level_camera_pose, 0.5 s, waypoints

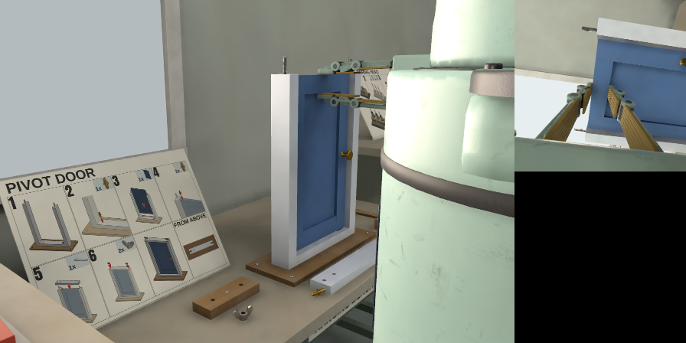R 166 38 1036, -75 0 66, 0 100 0, 41. Base. Camera 455, 0 23 97, 100 1 0
R542510509425500566500600500041 B500500500

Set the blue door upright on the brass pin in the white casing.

R542508509425500566500600500032
